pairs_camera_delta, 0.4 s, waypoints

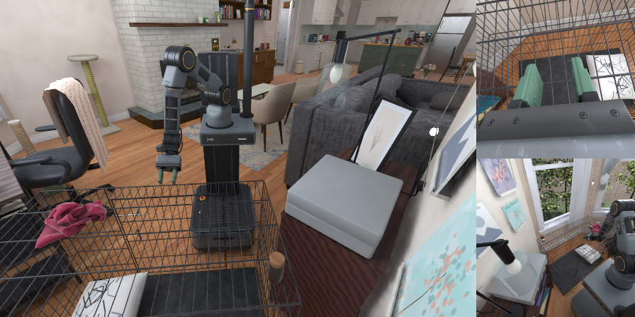R -288 88 882, 3 89 -45, -99 -2 -11, 42. Camera 690, 1 -85 -53

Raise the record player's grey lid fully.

position x=+143 y=-11 z=+41 rotation rx=+6.5 ry=-12.9 rz=-8.0
